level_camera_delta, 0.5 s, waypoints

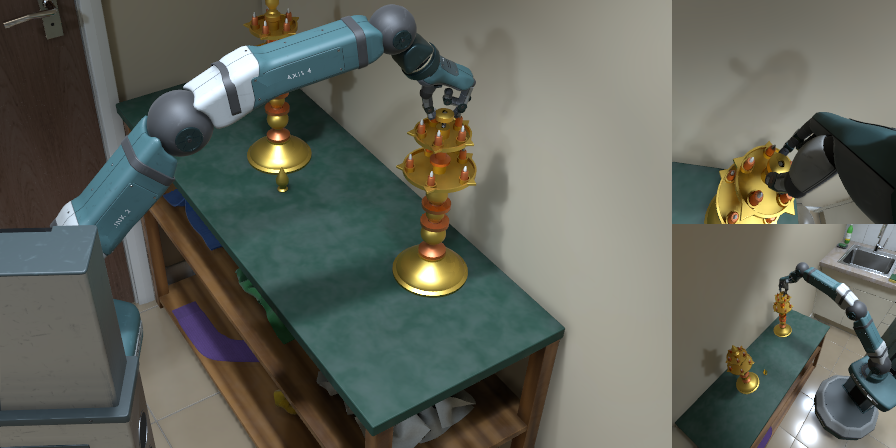R 193 871 1333, -3 98 21, 99 0 14, 16, tips 15 25 124, 15 67 125, 7 45 62. Base. Camera 1253, 0 65 76, 100 0 0

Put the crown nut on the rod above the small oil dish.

R501511500500500500485t501518495i503483495m500500501 B500500500
